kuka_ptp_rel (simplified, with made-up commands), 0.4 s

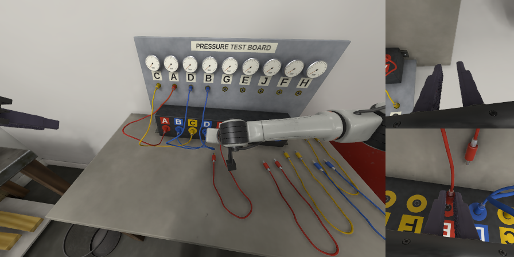R joints 89 36 -102 118 -137 85 -80, 532 -155 70, 63 -14 -77, 21 98 -1, 14. L joints 116 90 -87 131 -97 82 -139, 443 370 264, 64 0 -77, 0 100 0, 26. Torso joints 361. Base. Head -4 42. Camera 154 -5 487, 74 -5 -67, -7 -100 0

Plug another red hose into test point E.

R: PTP_REL {A1 0.21, A2 -0.23, A3 -0.30, A4 -1.00, A5 0.16, A6 -0.76, A7 -0.39}
R: GRIP(0.3)
L: PTP_REL {A1 -0.02, A2 -0.02, A3 -0.02, A4 -0.08, A5 0.00, A6 -0.03, A7 -0.05}
